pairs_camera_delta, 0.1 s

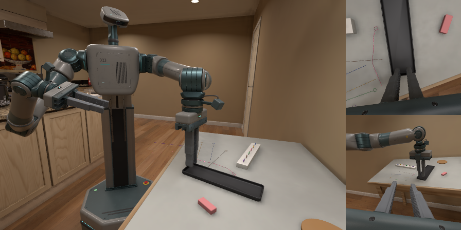R -254 -31 631, 95 29 12, -4 49 -87, 36. L 60 149 568, 0 98 20, -54 17 -83, 17. Camera 304, 2 -98 -22

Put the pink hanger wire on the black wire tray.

R: position x=+0 y=+0 z=+0 rotation rx=+0.0 ry=+0.0 rz=+0.0 | L: position x=+28 y=-10 z=+17 rotation rx=-3.0 ry=+7.0 rz=-2.2 grip=+1
